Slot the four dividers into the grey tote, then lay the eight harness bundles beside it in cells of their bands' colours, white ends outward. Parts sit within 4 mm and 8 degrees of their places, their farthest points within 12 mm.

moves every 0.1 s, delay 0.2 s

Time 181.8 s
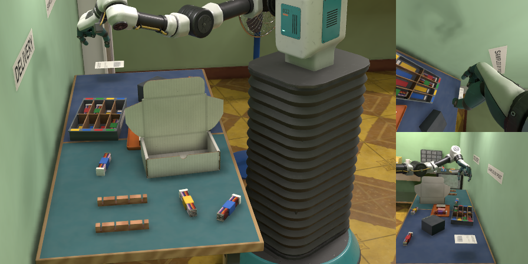C527 R419640693511587548404498527038t515510624i515583625m506544574r490540566l479539560e501625700

B499537574
B499537574
B499536573
B500532566
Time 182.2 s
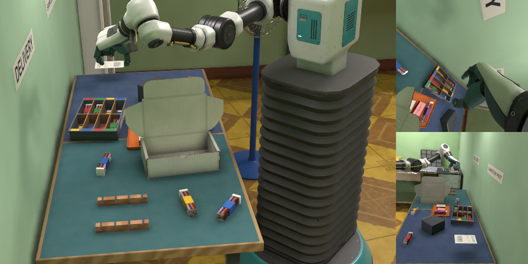C527 R442639642501586550400498505038t515510624i515583625m506544574r490540566l479539560e518625671

B500528558
B500523547
B500517535
B500510520
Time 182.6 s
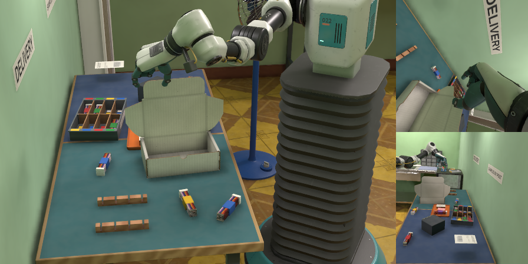C527 R471639603490586550401498485038t515510624i515583625m506544574r490540566l479539560e540625646

hold
hold
R499499502
hold
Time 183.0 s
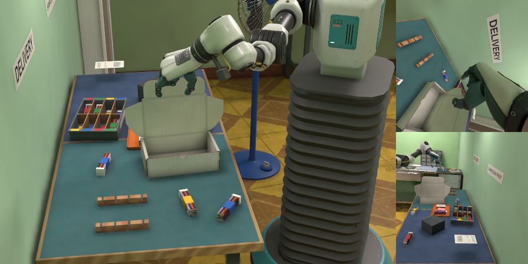C527 R484639590487586549402497478038t515510624i515583625m506544574r490540566l479539560e549625638

hold
hold
hold
hold
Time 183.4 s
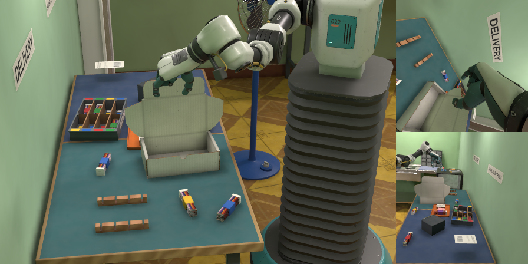C527 R483640591487586549402498478038t515510624i515583625m506544574r490540566l479539560e549625638

hold
R502507500499500500500
R504517498498500500500
R506532496496499499500
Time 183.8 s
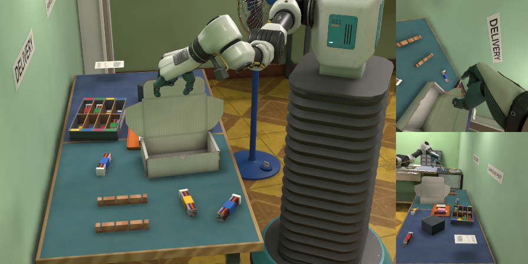C527 R483639591487586549402498478038t515510624i515583625m506544574r490540566l479539560e549625638

R506542494494499499500
R506549494494499499500
R506550493494499499500
R507550493493499499500
